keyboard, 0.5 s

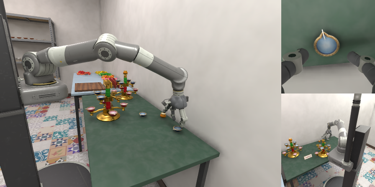R 245 385 752, 12 99 7, -27 -3 96, 67, tips 0 -46 176, 30 125 157, 0 44 178, -30 123 159. Base. Camera 455, 1 28 96, 100 -5 0

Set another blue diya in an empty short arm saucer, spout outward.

> d1 f8
